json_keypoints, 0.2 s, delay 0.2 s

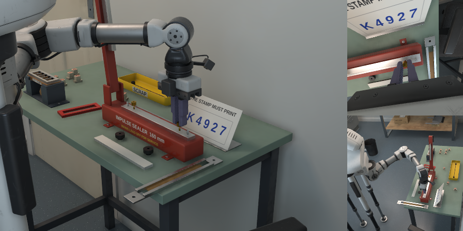R 672 -214 90, 0 -2 -100, -42 -91 2, 13. Base. Camera -391 -657 609, 84 36 -40, 39 -92 -1
{"arm": {"points": [672.0, -211.7, 210.5, 678.6, -198.8, 90.2, 664.7, -228.5, 90.7]}, "base": [0.0, 0.0, 0.000]}

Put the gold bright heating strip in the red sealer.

{"arm": {"points": [672.0, -211.8, 202.6, 677.5, -201.2, 82.4, 665.8, -226.3, 82.8]}, "base": [0.1, 0.1, 0.000]}
